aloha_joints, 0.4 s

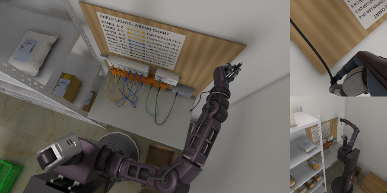R joints -2 135 0 76 -7 10 42, 552 -494 1474, 75 -65 9, 66 74 -13, 2, tips 11 27 105, 14 47 106, 5 37 56, -8 35 49, -18 34 45. Torso joints 705. Base. Camera 169 -266 1977, 31 10 -94, 33 -95 1
[-0.040, 2.355, -0.007, 1.325, -0.117, 0.171, 0.735, 0.02, 0.011, 0.027, 0.105, 0.014, 0.047, 0.106, 0.005, 0.037, 0.056, -0.008, 0.035, 0.049, -0.018, 0.034, 0.045, 0.705, 0.000, 0.000, 0.000]

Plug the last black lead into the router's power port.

[-0.040, 2.355, -0.007, 1.325, -0.117, 0.172, 0.735, 0.00, 0.013, 0.038, 0.102, 0.015, 0.037, 0.104, 0.005, 0.037, 0.055, -0.008, 0.035, 0.049, -0.018, 0.034, 0.044, 0.705, 0.000, 0.000, 0.000]
